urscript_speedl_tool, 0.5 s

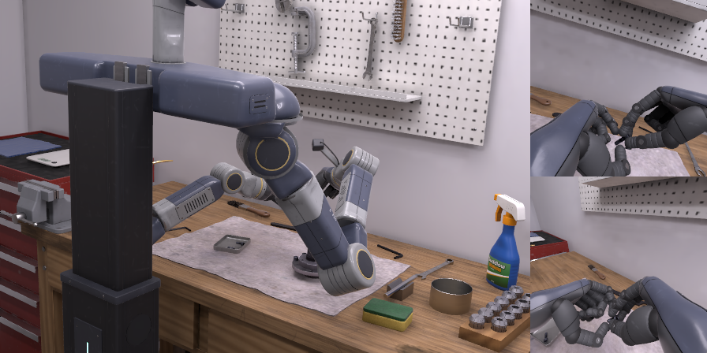R 133 505 1696, -55 79 27, 21 -18 96, 1, tips 15 39 124, 24 54 125, 6 56 125, -10 41 60, -22 41 54. L 127 527 1705, 82 57 -7, -19 15 -97, 8, tips 17 -31 106, 18 -64 108, 6 -44 74, -10 -40 66, -21 -39 60. Base. Camera 677, 1 26 97, 100 -4 0

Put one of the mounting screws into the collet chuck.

speedl(in_tool([0.001, 0.000, -0.003, 0.00, 0.00, 0.00]), a=5) # right
rq_move(255) # right
set_thumb([0.000, 0.000, 0.000]) # right
set_index([0.000, 0.000, 0.000]) # right
set_middle([0.001, -0.002, -0.002]) # right
set_ring([0.000, 0.002, -0.002]) # right
set_little([0.000, 0.000, 0.000]) # right
speedl(in_tool([0.001, -0.001, -0.025, 0.00, 0.00, 0.00]), a=5) # left
rq_move(235) # left
set_thumb([0.002, 0.000, 0.001]) # left
set_index([0.000, 0.000, 0.000]) # left
set_middle([0.000, 0.000, 0.000]) # left
set_ring([0.000, 0.000, 0.000]) # left
set_little([0.000, 0.000, 0.000]) # left
set_base([0.000, 0.000, 0.000])
